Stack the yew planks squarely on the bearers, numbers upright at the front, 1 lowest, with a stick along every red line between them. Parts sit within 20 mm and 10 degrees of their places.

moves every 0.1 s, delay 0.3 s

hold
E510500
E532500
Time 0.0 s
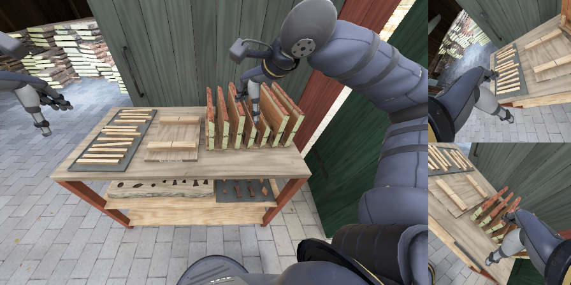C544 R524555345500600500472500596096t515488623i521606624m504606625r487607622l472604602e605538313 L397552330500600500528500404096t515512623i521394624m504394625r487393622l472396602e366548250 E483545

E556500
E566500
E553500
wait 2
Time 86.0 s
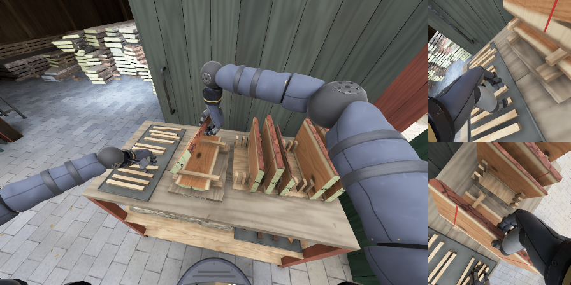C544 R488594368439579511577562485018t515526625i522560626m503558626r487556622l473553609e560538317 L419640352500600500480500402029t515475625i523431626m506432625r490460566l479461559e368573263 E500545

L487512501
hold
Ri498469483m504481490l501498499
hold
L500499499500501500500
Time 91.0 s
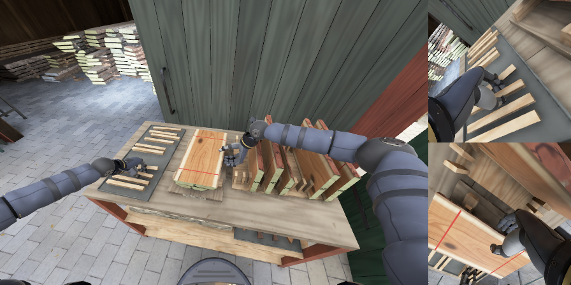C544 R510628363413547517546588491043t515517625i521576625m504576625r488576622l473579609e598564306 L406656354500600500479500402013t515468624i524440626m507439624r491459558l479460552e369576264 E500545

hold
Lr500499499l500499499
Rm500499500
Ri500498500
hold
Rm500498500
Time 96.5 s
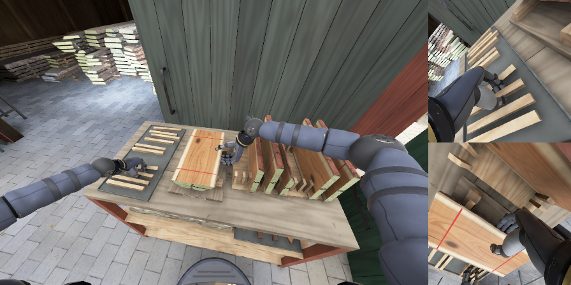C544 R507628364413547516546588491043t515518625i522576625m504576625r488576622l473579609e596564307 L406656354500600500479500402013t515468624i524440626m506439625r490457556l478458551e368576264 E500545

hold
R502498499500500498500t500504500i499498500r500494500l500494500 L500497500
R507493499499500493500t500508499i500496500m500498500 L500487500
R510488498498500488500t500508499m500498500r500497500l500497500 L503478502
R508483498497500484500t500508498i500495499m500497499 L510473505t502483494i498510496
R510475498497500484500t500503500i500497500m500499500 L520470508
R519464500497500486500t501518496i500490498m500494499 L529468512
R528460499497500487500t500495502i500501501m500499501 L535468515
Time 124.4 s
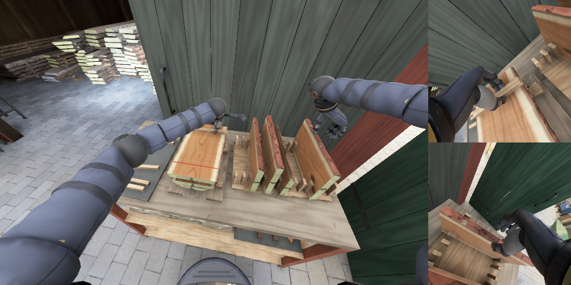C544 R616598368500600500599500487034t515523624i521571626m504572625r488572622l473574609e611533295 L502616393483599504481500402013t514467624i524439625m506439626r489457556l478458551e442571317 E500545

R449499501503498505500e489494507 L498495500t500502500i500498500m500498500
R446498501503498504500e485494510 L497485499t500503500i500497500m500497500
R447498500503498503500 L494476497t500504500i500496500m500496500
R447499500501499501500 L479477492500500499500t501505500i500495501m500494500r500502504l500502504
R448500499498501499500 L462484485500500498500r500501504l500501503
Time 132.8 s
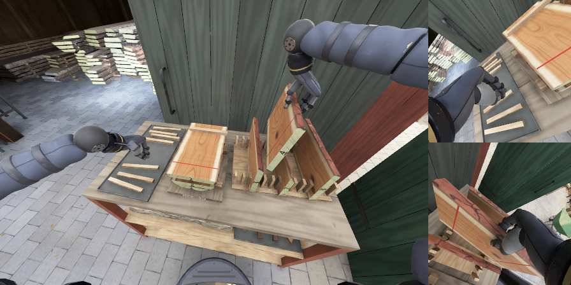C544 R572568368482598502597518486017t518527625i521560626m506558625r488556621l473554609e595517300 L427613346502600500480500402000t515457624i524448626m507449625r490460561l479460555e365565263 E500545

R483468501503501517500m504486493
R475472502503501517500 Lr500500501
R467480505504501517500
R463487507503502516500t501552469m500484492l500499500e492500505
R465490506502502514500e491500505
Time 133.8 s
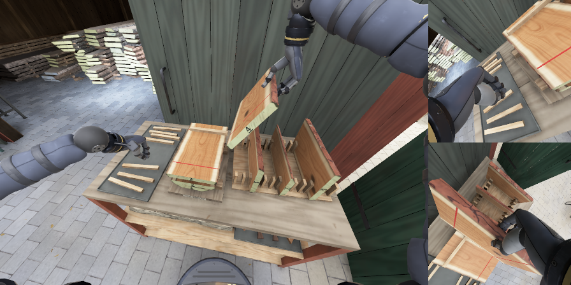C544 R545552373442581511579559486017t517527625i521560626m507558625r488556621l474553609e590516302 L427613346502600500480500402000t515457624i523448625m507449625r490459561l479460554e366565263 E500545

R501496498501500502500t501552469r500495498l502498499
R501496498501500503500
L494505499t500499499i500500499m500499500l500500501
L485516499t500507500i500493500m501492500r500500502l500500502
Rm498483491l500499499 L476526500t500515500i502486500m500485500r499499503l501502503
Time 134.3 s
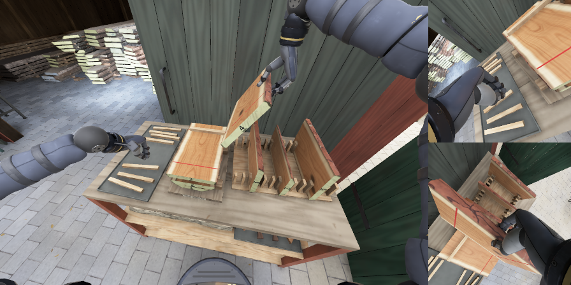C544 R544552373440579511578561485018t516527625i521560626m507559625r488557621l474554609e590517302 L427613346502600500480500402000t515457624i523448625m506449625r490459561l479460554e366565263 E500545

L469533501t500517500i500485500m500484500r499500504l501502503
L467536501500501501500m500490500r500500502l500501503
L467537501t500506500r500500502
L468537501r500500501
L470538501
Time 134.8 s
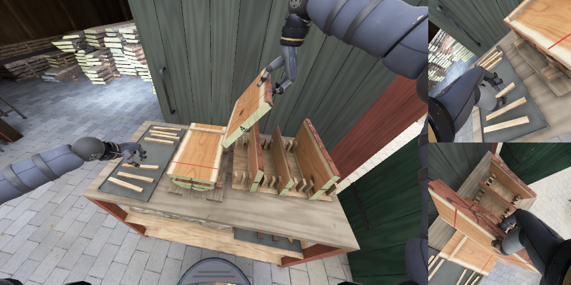C544 R544552373440579511578561485018t516527625i521560626m507559625r487557621l474554608e590517302 L414628347501600500479500402024t515472624i524433625m506433625r490459564l479462558e364565258 E500545

L475534501501501501500r500501501
L482528500
L490518499
L496507498
hold
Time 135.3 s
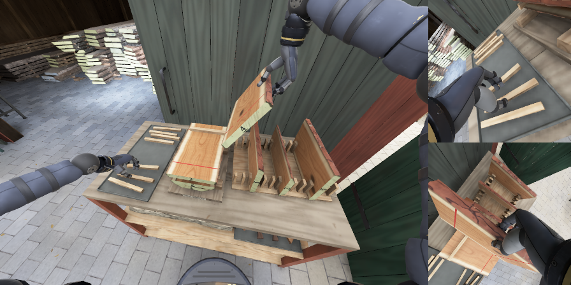C544 R544552373440579511578561485018t516527625i521560626m507559625r487557621l474554608e590517302 L400647349500600500478500403028t515475624i524432625m506432625r490460566l478461559e365569257 E500545

hold
R500496498
L500499499
Rt501552470m498482491r501494498l502499500 L500501499
L500507499
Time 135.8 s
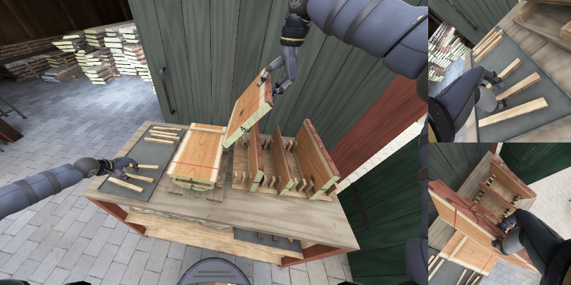C544 R544552373440579511578561485018t516527625i521560626m507559625r487557621l474554608e590517302 L399649349500600500478500403028t515475624i524432625m506432625r490460566l478461559e364569257 E500545

Rm497481490 L500514499
Ri497468483m495479488 L500516499
Rt504552470m497481490r501492497 L500514499
Ri498467482m504488495l500498499 L500508499
Rm503487494
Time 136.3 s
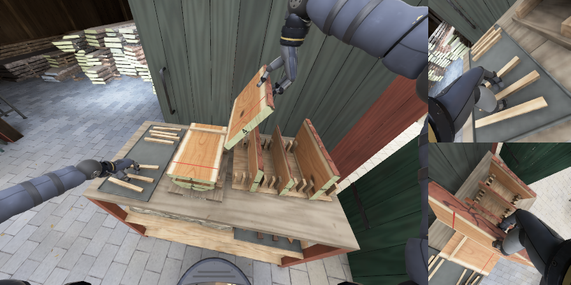C544 R544552373440579511578561485018t513527624i521560626m500558625r487558622l475555609e590517302 L399654349500600500478500403028t515475624i524432625m506432625r490460566l478461559e365572258 E500545

Rm501485493l499498499
hold
hold
hold
L499499498
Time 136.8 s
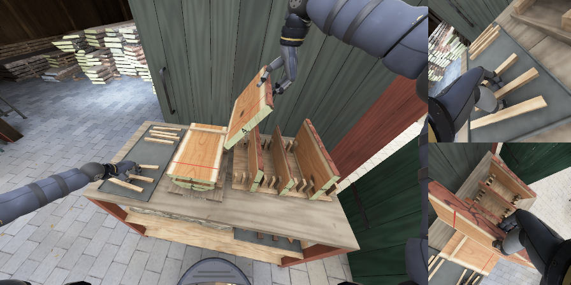C544 R544552373440579511578561485018t514527624i521560626m502559626r488558622l474556609e590517302 L399656349500600500478500403028t515475624i524432625m506432625r490460566l478461559e366573258 E500545

Rl499498500
hold
L500499498
Rl499497499
hold
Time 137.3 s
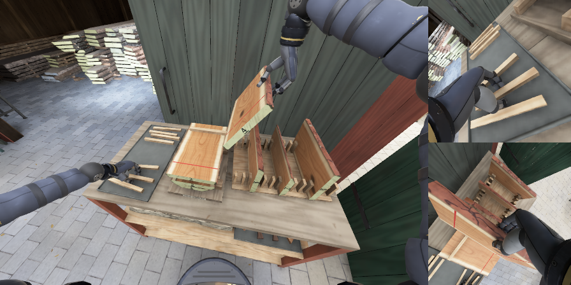C544 R544552373440579511578561485018t514527624i521560626m502559626r488558622l474556609e590517302 L399656349500600500478500403028t515475624i524432625m506432625r490460566l478461559e366573258 E500545

Lt500496500i500504500m500504500
L500498499
Lt500496500m500504500
Lt500496500i500504500m500504500
Li500504500m500504500
Lt500497500i500504500m500504500
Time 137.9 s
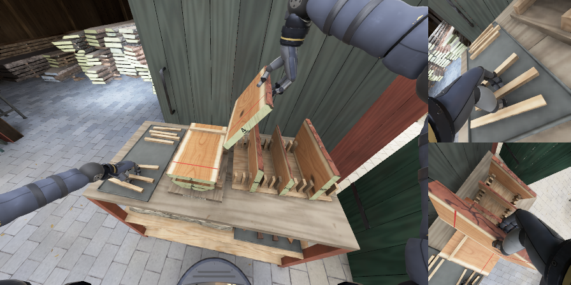C544 R544552373440579511578561485018t514527624i521560626m502559626r488558622l473555609e590517302 L399656348500600500478500403021t515472624i524435625m506435625r490460566l478461559e366573258 E500545

Lt500501500i500504500m500505500
Lt500497499i500501499m500501499
Lt500490497i499503499m500503498r500500498l501499498
Lt501482495i499505498m499505497r500500497
L500493499t501483495i499506498m499507497l501499497
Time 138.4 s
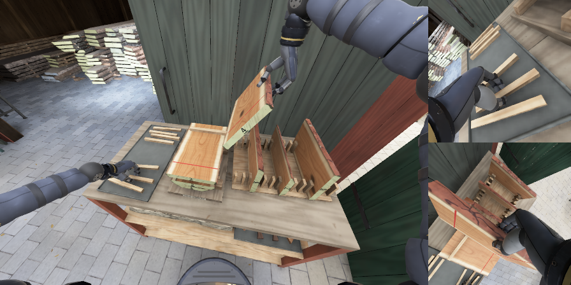C544 R544552373440579511578561485018t514527624i521560626m502559626r488558622l473555609e590517302 L399656348500600500478500403016t515470625i524439625m507440626r490460566l478461559e366573258 E500545

L500483499i499508498m499508497r500500497
L504473498r500500497l501500498
L510468497500499499500l500500498
L518463497r500500497l500500498
L524458496
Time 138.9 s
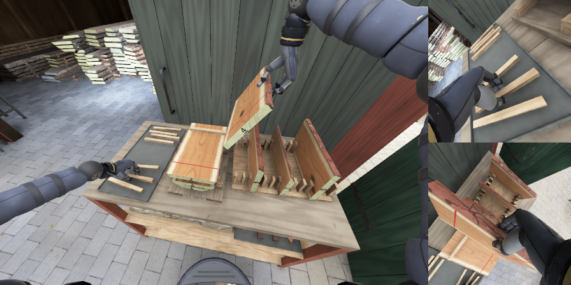C544 R544552373440579511578561485018t514527624i521560626m502559626r488558622l473555609e590517302 L399652348500600500478500403013t515467624i524439625m506439625r490460562l479460556e365570257 E500545

L528455496500500499500r500499497l500499498
L531457495
Rt504552470i498466481m503484492l499497500 L533458495e501493509
L535459495r500499498l500499498
L537462495500500499500
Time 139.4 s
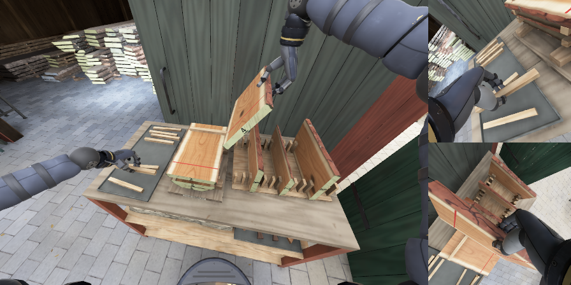C544 R544552373440579511578561485018t514527624i521560626m502559626r488558622l473555609e590517302 L411630347501600500479501402013t515467624i524439625m506439625r490459559l478460553e364565256 E500545

L540465495
L542469495i499508497r499499499
L545474494
L549481494
L551488494500499500500
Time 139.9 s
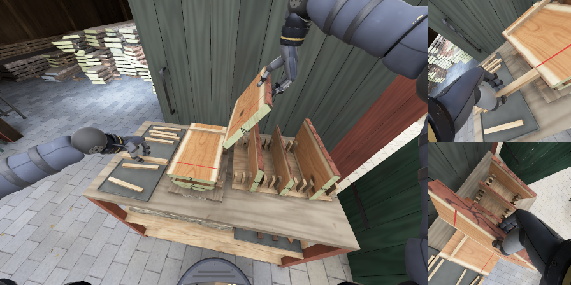C544 R544552373440579511578561485018t514527624i521560626m502559625r488558622l472554610e590517302 L431609345502600500479501402013t515467624i524439625m506439625r490458556l478459551e367565266 E500545

L553495494e531511543
L553501494e534511541
L552507493500500501500e538513539
L550512493e541514535
L542515494500499501500
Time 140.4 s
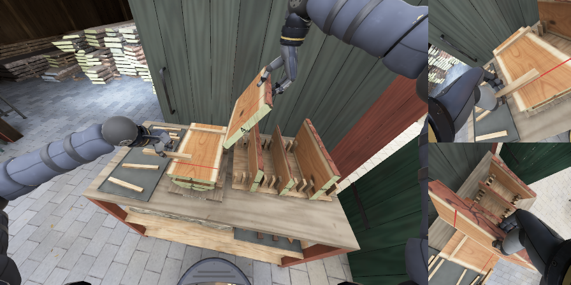C544 R544552373440579511578561485018t514527624i521560626m502559625r488558622l472554610e590517302 L459603342502600500480501402013t515467624i524439625m506439625r489458556l478459551e382572288 E500545

Rl501497499 L530519496
L517521497
R499495498501500502500 L506521497501500500500
L499515498
hold
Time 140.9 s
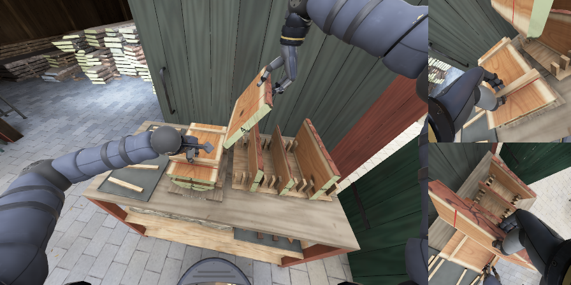C544 R544552373440579511578561485018t514527624i521560626m502559625r488558622l472554610e589517302 L481611340500600500481500402013t515467624i524439625m506439625r489458556l478459551e398579300 E500545

L500500498
hold
hold
hold
Rt504552471l502496499 L499498499t501489497i499506498m500505498
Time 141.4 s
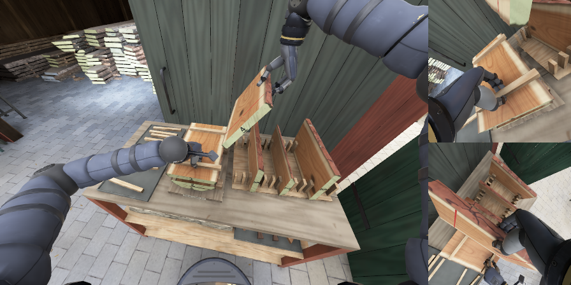C544 R544552373440579512578561486018t514527624i521560626m502559625r488558622l472554609e590517302 L482616340500600500481500402013t515467624i524439625m506439625r489458556l478459551e398581299 E500545

Lt500497499i500502499m500502499
L499497499t500501500i500499500m500499500
R499497497 L499495498t500502500i500498500m500498500
R490498496 L498485498t500503500i500496500m500496500
R478499495 L493475498t500504500i500495500m500495500
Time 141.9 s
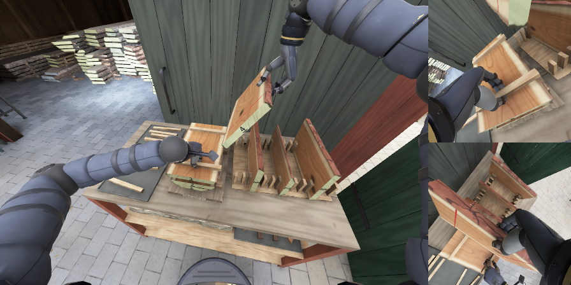C544 R544552373440579512578561486018t514527625i521560626m502559625r488557622l473554610e590517302 L482616340500600500481500402015t515469624i524439625m506439625r489458556l478459551e398581299 E500545

R467499495e485495506 L476476499500501500500t500504500i500495500m500495500r501502503l500501501
R460500494e480494508 L457484499500503500500r500502506l501502505
R454501493e478498509 L446494498500503500500t500502500l500501504
R451503491e475500510 L444503497500503500500r500500503l500501503
R451503492e472500509 L445510497r500500502l501502503
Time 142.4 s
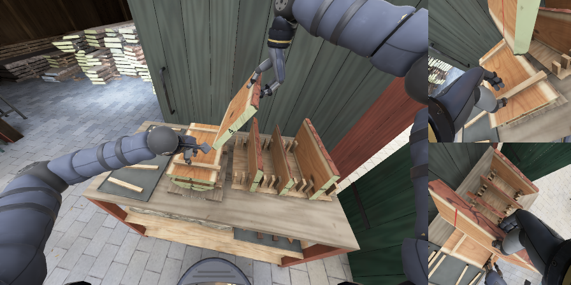C544 R530554372440579511578561485018t515527625i521560626m502559625r488557622l473553610e583516304 L471607340500600501479500402026t515474624i524433625m506433625r490459559l478460552e389576295 E500545

R453503493e470500509 L447513497500502500500r500500502l501501503
R454504493e469501508 L449517498500502500500r500500502
R455505493e469502507 L449521498500502500500r500500502
R460506493e472503506 L449524497500502500500r500500502l500500502
R467507494e476503504 L450525496500502500500r500500502
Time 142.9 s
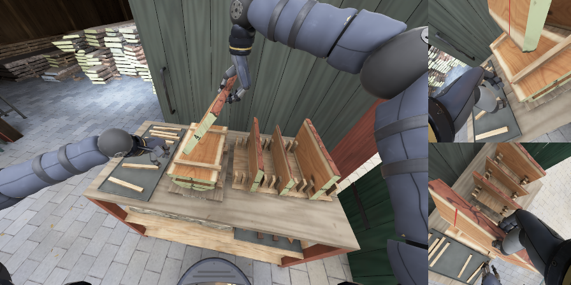C544 R504558369440579512578561485018t515527625i521560626m502559625r488557622l473553610e567516309 L442612340500600500475500403027t515475624i524432625m506432625r490460563l479461558e369568270 E500545

R476509495t502552471m503483492r501494498l501497499e483505504 L452526497501502500500
R484508496e490505504 L454527497501502500500
R494504498e496502503 L455529497500502500500
L456531498
Rm499484492 L457533497500501500500
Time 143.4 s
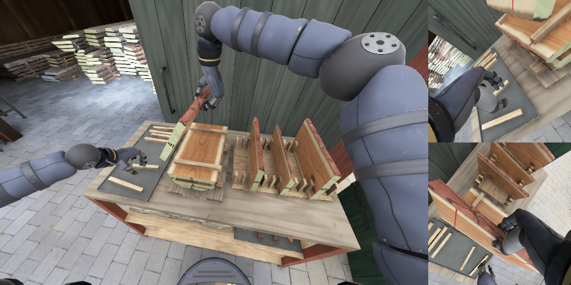C544 R487564367440579511578561485018t514527625i521560626m505559626r488557622l473554610e555518312 L415627339500600501471501404027t515475624i524432625m506432625r490460566l478461560e362561251 E500545

L460534497500502501500
L468531497
L479526498500501500500
Rm503483492 L490514499
L498504499
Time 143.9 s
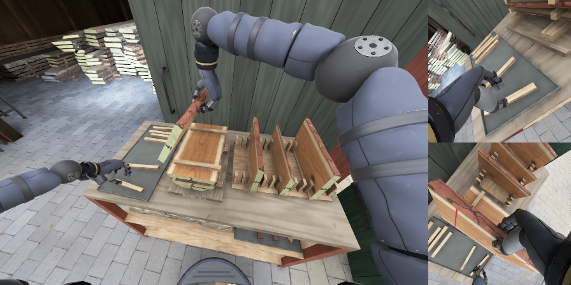C544 R486564367440579512578561486018t514527625i520560626m502558625r488557622l472553609e554519312 L393645338500600500468500405027t515475624i524432625m506432625r490460566l478461560e362561248 E500545

hold
hold
Rm505483491
hold
R501495498
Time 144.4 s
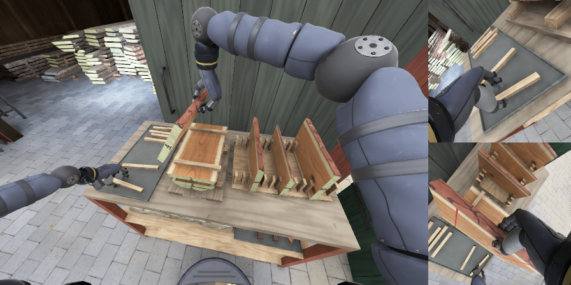C544 R486564367440579512578561486018t514527625i520560626m500558625r488557622l472553609e554519312 L390649338500600500468500405027t515475624i524432625m506432625r490460566l478461560e362562249 E500545

R501495497m497486493r500494498l501497498
R501495497
hold
Rm500484492l503496498
L500499499
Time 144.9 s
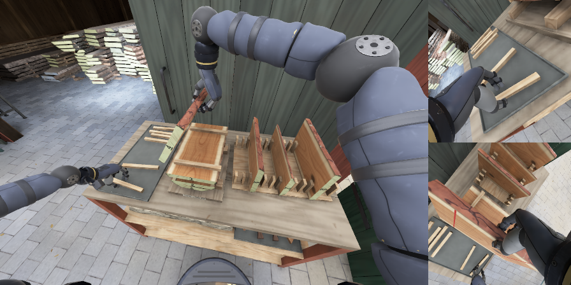C544 R486564367440579512578561486018t514526625i521559626m505559626r488557622l472553609e554518311 L391649338500600500468500405027t515475624i524432625m506432625r490460566l478461560e362562249 E500545

R504499498502498502500 L500503499
R508505498504494502500m498485493r501493497l502497499 L500510499
R512513498505493505500 L501515499
R513519498504496510500 L502515499
R514521497503498514500m501484492 L501511499
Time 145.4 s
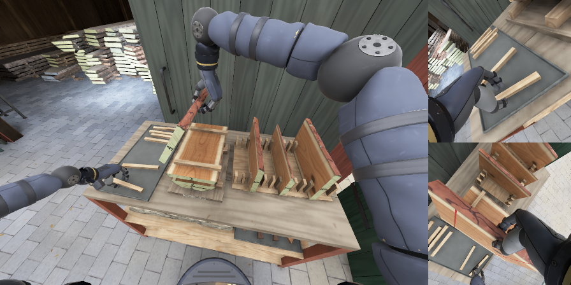C544 R488566367439579511578562490018t514526625i521559626m506559626r488557622l473554609e557519312 L390651338500600500468500405027t515475624i524432625m506432625r490460566l478461560e362563249 E500545

R516519496503500514500e541514499 L501505499
R518518495502500513500
R519518494502500513500
R521520494502500514500
R522521494502501516500
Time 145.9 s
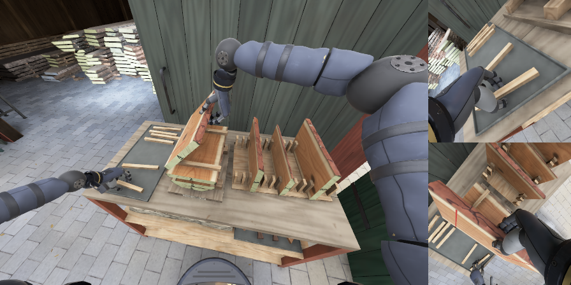C544 R494578366425565513565576497018t514526625i520560626m502558625r488557622l473553609e577527311 L391656338500600500468500405027t515475624i524432625m506432625r490460566l478461560e363566251 E500545

R523524494502501517500m503483491r501494498l501498499
R522526494502500516500
R520528495501500514500e528526487
R517529495500501511500e522524488
R515529496499501508500e517524490
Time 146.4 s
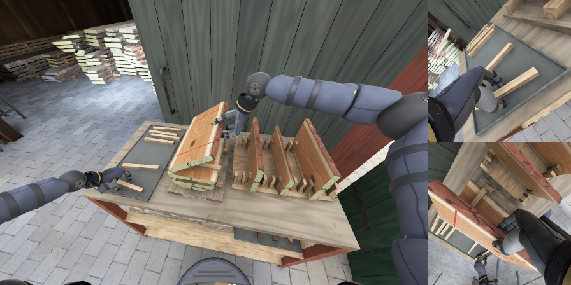C544 R505591363411543515544590500017t513526625i520559626m500558625r487557622l473554609e598541306 L391656338500600500468500405027t515475624i524432625m506432625r490460566l478461560e363566251 E500545

R512527497498501507500m505482490r501492497l501495498e510521494
R508521497e504513497
R504510498t504551472m503483491r501490496e500506500
Rt505552471i498467482m495487494
hold
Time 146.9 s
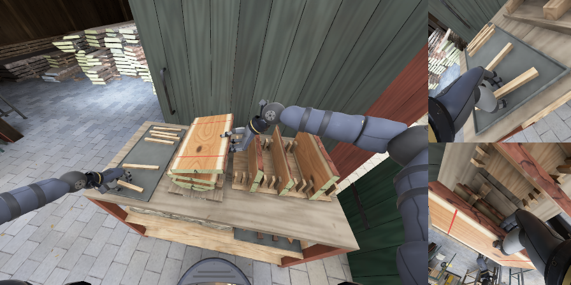C544 R512605362406529517529596499017t512526624i521559626m509559626r487558623l472558610e607553300 L391656338500600500468500405027t515475624i524432625m506432625r490460566l478461560e363566251 E500545

R500499499498500497500m499485493l503492497
Rt506551472m501484492
hold
R500499499
R500499499499499498500
